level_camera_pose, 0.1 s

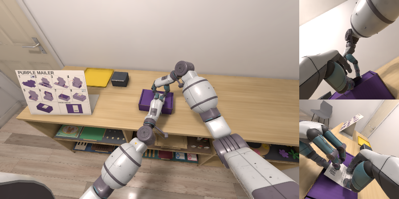R 75 621 571, -1 100 0, -97 -1 26, 25, tips 25 36 152, 30 80 154, 6 82 153. L 63 603 491, 19 53 83, -12 85 -51, 28, tips 22 -33 153, 30 -80 154, 6 -81 154. Base. Head 6 50. Camera 710, 0 76 65, 100 0 0
R519655393499600500403499526025t500500500i500500500m500500500 L516651373519553583488585449028t500500500i500500500m500500500 B500500500 E500500

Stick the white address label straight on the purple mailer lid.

R519658393500600501403499526022t497502500 L516650371519553583488585448025t500497500i500499500
